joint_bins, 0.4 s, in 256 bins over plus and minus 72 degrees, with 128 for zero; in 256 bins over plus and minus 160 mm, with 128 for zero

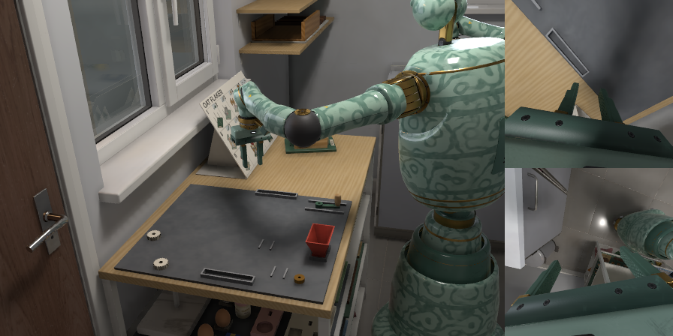R joints 116 101 -87 124 -132 133 -84, 323 -463 209, 1 0 -100, -86 50 0, 110. L joints 77 82 -66 103 124 -112 34, 436 475 123, 0 0 -100, 38 93 -1, 38. Torso joints 262. Base. Camera -637 1408 772, 68 -59 -43, -67 -74 -5

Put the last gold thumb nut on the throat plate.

128 128 128 128 128 128 128 255 120 146 126 116 127 143 114 87 128 128 128 128
